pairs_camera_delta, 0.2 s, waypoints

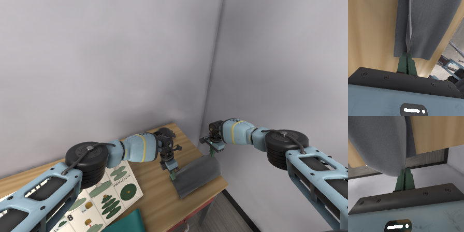R 243 246 743, 1 88 48, -47 -42 78, 2. L -6 328 628, 21 93 30, 45 18 -87, 2. Base. Head -6 34. Camera 1452, 0 -82 -57

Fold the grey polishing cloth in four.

R: position x=-3 y=-4 z=+7 rotation rx=+0.1 ry=-0.1 rz=+0.2 grip=+25 | L: position x=-4 y=-4 z=+6 rotation rx=+0.8 ry=-0.4 rz=+0.2 grip=+25 | base forward=+0 left=+0 turn_left=+0.0 | head pan=+0.5 tilt=+0.0
